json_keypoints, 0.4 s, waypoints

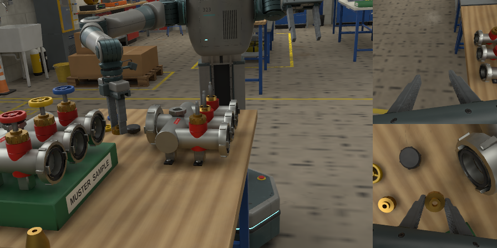R 734 -357 65, 0 0 -100, 75 66 0, 48. L 584 277 312, 61 1 -79, 3 -100 0, 70. Base. Camera 1989 -26 513, -94 -8 -33, -6 100 -6
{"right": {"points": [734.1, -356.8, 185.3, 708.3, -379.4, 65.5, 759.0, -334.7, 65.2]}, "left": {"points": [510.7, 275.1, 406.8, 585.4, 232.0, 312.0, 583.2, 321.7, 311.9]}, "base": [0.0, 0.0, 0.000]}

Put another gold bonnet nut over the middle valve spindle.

{"right": {"points": [738.5, -290.4, 305.8, 727.8, -317.5, 185.9, 748.6, -263.7, 185.8]}, "left": {"points": [510.5, 275.4, 406.8, 585.2, 232.3, 312.1, 582.9, 321.9, 312.0]}}
